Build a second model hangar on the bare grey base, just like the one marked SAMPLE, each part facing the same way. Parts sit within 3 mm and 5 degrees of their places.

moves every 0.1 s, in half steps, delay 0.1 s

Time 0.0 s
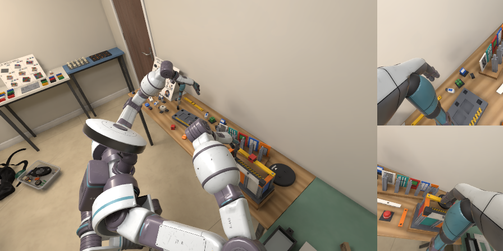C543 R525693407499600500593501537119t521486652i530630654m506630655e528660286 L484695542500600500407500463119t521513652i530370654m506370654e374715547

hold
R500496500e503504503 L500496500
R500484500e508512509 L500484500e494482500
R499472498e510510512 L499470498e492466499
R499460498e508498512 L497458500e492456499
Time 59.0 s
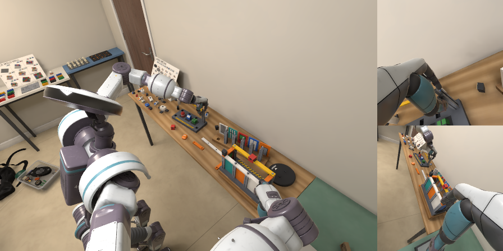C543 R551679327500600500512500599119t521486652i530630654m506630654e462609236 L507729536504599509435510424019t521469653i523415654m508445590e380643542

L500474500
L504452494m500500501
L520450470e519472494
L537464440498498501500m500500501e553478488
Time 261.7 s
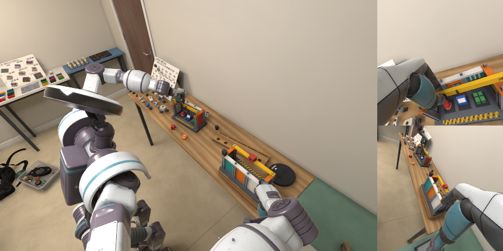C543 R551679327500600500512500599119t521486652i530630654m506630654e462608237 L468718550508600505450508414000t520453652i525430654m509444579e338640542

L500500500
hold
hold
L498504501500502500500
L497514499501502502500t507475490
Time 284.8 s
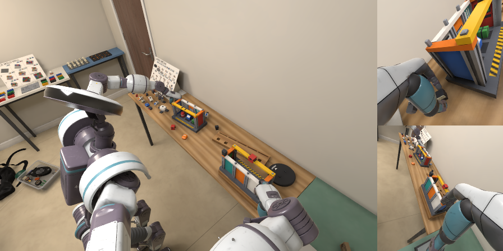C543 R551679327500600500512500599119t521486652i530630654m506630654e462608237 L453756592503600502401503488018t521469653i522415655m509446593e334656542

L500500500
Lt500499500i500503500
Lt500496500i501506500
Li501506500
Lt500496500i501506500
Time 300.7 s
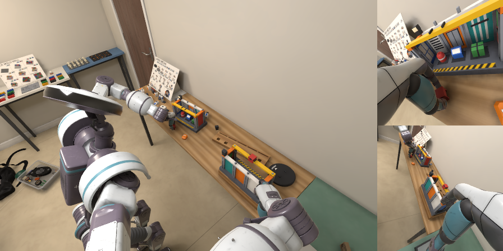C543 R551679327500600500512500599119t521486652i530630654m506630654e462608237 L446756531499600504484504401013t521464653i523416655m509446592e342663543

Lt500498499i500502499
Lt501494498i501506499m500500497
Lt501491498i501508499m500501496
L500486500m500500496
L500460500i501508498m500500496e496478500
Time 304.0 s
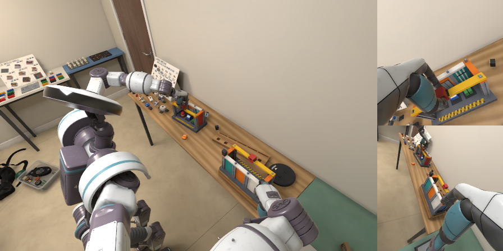C543 R551679327500600500512500599119t521486652i530630654m506630654e462608237 L471719543499600503435501424012t521463653i523417654m509444578e341649543

hold
L500502500
L499508498500502496500
L497514499500504491500
L497512499501502493500
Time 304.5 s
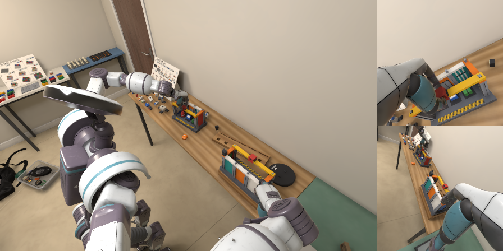C543 R551679327500600500512500599119t521486652i530630654m506630654e462608237 L471720542501600503434503425012t521463653i523417654m509444578e340649543

hold
hold
L501506502
hold
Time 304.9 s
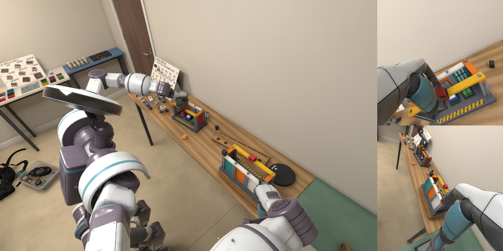C543 R551679327500600500512500599119t521486652i530630654m506630654e462608237 L471720542503600504434505425012t521462653i523417654m509444578e338650542

L500506500507500506500
L501506497513500510500
L504508494516500513500e537490506
L504508494516500512500
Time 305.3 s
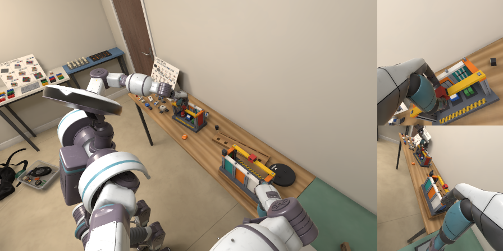C543 R551679327500600500512500599119t521486652i530630654m506630654e462608237 L471720542498599511434507425012t521462652i523417654m509444578e342649543

L503506497510500509500
L500506500
hold
hold
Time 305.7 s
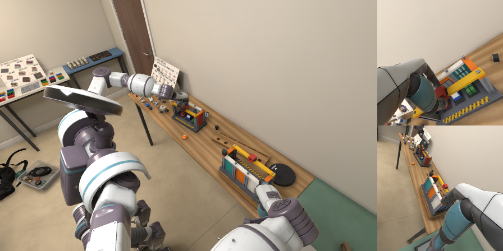C543 R551679327500600500512500599119t521486652i530630654m506630654e462608237 L471721542495599516434508426012t521462652i523417654m509444578e345648543

hold
L501508497507500506500
L503508497511500510500
L503508497513500510500
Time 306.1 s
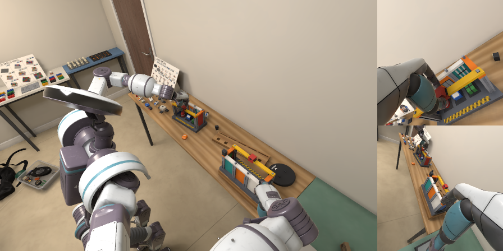C543 R551679327500600500512500599119t521486652i530630654m506630654e462608237 L471721542492598519434509426012t521462652i523417654m509444578e346648544

L504508498513500510500
hold
L500506500503500503500
hold
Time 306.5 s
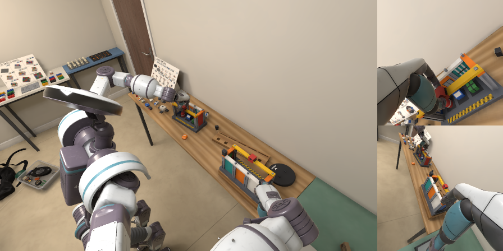C543 R551679327500600500512500599119t521486652i530630654m506630654e462608237 L472721542488596525433511426012t521462652i523417654m509444578e352648544

Lt502493499i501509498
hold
L502508499505500507500
L504510498511498510500
L503510497514496511500
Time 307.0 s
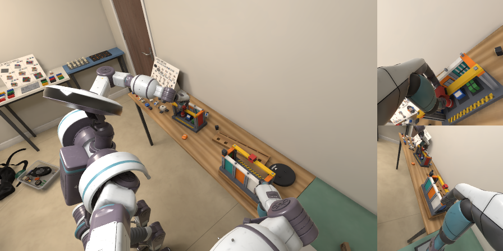C543 R551679327500600500512500599119t521486652i530630654m506630654e462608237 L471721542486595527433511427012t521462653i523417654m509444578e353648544

L501510497511496510500e535492500
L502510499508498508500
L501506502503500503500
hold
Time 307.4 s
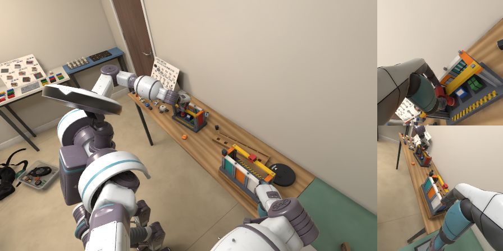C543 R551679327500600500512500599119t521486652i530630654m506630654e462608236 L472721541479592534434512426012t521463653i523417654m509444578e360646544

hold
hold
L501502502
L499500503
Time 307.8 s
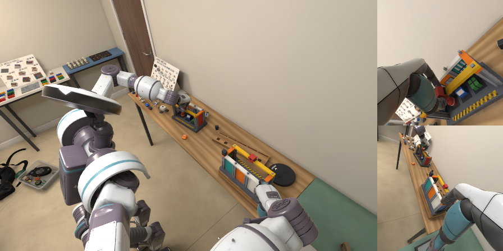C543 R551679327500600500512500599119t521486652i530630654m506630654e462608236 L472721541479592534434512426012t521463653i523417654m509444578e360646544

hold
L499502503502500499500
L500502500506500504500
L503502497511500510500
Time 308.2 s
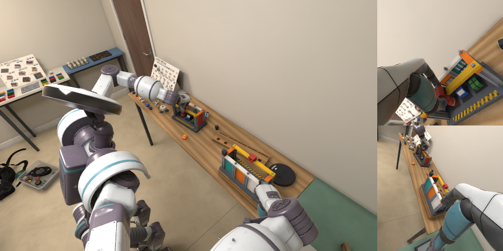C543 R551679327500600500512500599119t521486652i530630654m506630654e462608236 L471721542478591536434513426012t522463653i523417654m509444578e360646544

L505504496515500515500
L505506496515498515500
L504506498512498512500
L502506499508500508500e525492498
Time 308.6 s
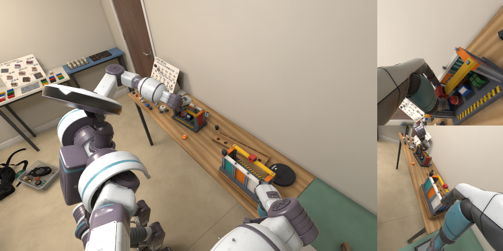C543 R551679327500600500512500599119t521486652i530630654m506630654e462608236 L472722541469584544433514427012t521463653i523417654m509444578e369646544

L500504500504500505500
Lt503492498
hold
hold
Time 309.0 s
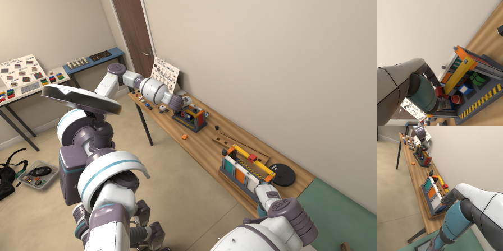C543 R551679327500600500512500599119t521486652i530630654m506630654e462608236 L472722541468583546433514427012t521463653i523417654m509444578e371645544

Lt502494499i501506499
Lt500498500i500502500
Lt500501500i500499500
hold
Lt500501500i500499500
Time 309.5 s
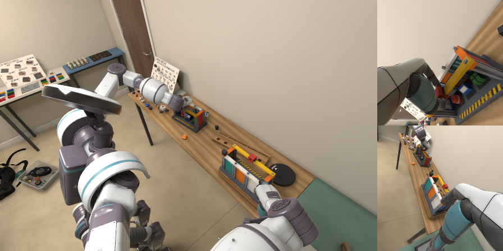C543 R551679327500600500512500599119t521486652i530630654m506630654e462608236 L472722541468583546433514428014t521464653i523416654m509444578e371645544

hold
Lt501503500i500497500
Lt501509500i499494500m500501504
Lm500502509
Lm500502509
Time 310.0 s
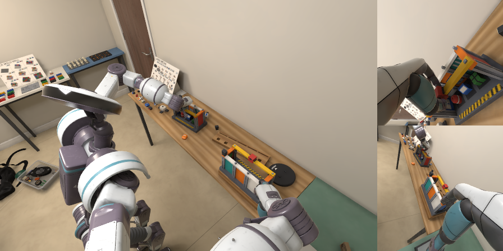C543 R551679327500600500512500599119t521486652i530630654m506630654e462608236 L472722541468583546433514427019t522468653i522412654m509444579e371645544

L500496500t500502500i500500501m499501509
L502474499500502500500i500501500
L505450498498504501500m500500503
L514450492496516502500m500499502
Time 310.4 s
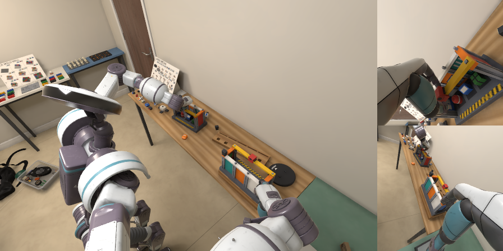C543 R551679327500600500512500599119t521486652i530630654m506630654e462608236 L472720541468583546432514428025t522474653i522410655m508446591e370644544

L525466487493528503500e482478499
L531482486489534505500e482484499
L534494487487536506500e478488501
L533500490488536503500
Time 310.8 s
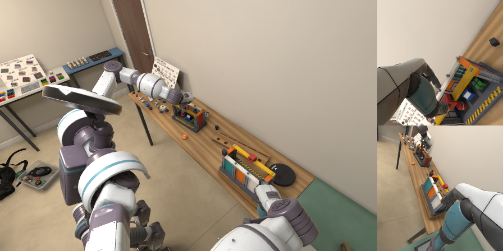C543 R551679327500600500512500599119t521486652i530630654m506630654e462608236 L477712539474584547420508440026t522474653i522410654m508446592e367640544

L532502488488536503500
L532500488488538503500
L532500488488538503500
L532502488486536504500e491496500
